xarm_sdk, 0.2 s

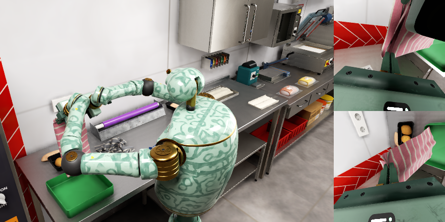R 581 0 420, 74 -10 -67, -64 19 -74, 4. L 618 110 425, 73 -11 -67, -64 19 -74, 2. Base. Camera -266 948 1105, 33 -81 -48, -92 -39 3
right.set_servo_cartesian([580.9, -0.4, 420.0, -132.1, 4.5, -101.8])
right.set_gripper_position(28)
left.set_servo_cartesian([617.9, 110.2, 425.1, -132.2, 4.2, -102.2])
left.set_gripper_position(17)
base.move(0.0, 0.0, 0.0)

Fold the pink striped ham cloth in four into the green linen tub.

right.set_servo_cartesian([594.8, 5.4, 419.4, -131.8, 4.9, -103.3])
right.set_gripper_position(43)
left.set_servo_cartesian([635.7, 113.8, 424.4, -131.5, 4.9, -103.7])
left.set_gripper_position(0)
base.move(0.0, -0.1, 0.0)
